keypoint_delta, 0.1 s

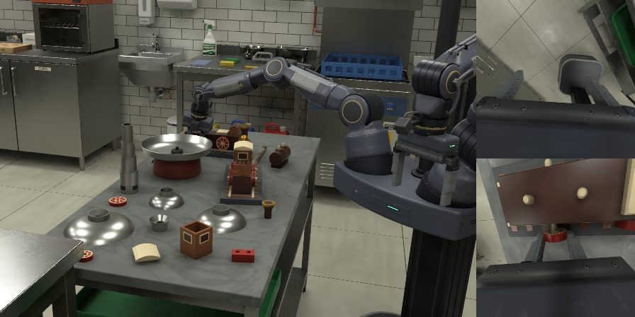R -154 613 2033, -15 96 22, 95 20 -24, 37. L 378 388 1011, 0 100 0, -55 0 84, 110. Base. Camera 1441, 1 31 95, 100 -3 0

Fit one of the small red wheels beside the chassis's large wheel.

R501500504535508491466493508 L500500500500500500500500500
